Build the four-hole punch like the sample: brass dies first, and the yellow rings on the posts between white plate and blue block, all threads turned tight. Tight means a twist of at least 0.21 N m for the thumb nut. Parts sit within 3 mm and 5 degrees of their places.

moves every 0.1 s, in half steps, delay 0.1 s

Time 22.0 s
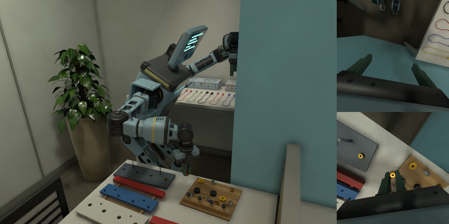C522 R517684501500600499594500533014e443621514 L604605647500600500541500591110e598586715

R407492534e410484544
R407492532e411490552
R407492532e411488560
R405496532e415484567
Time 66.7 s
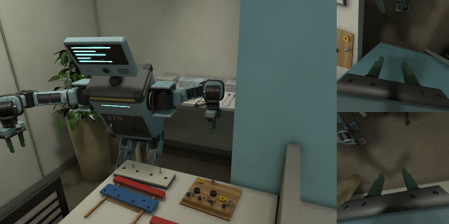C522 R311658528500600500461500408050e292617602 L556659557500600500541500591050e564622631

hold
B500502503
B499505508
B498508514
B497512520
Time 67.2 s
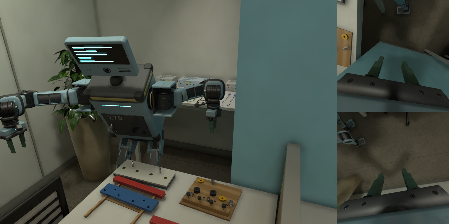C522 R314658526500600500462500407050e293617601 L558659558500600500539500592050e565622632

B496516526
B495519531
B494521536
B494524540
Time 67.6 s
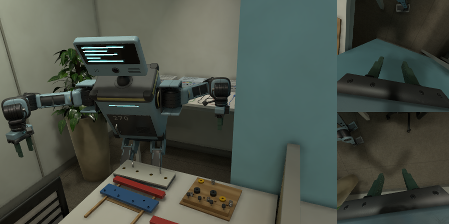C522 R330658516500600500470500405050e302617590 L570659568500600500532500595050e571622641

B493527545
B492529549
B492531552
B491533555
